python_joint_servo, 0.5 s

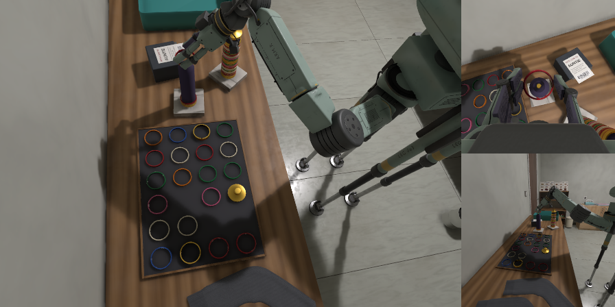R joints -32 110 69 93 99 81 136, 838 -201 256, 63 -19 -75, -34 -94 -5, 58. Torso joints 560. Base. Camera 881 383 841, -17 -39 -91, -98 20 9
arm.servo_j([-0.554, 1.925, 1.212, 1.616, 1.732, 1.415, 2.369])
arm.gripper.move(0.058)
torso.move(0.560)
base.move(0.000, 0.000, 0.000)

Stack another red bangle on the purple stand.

arm.servo_j([-0.585, 1.859, 1.284, 1.720, 1.805, 1.352, 2.299])
arm.gripper.move(0.056)
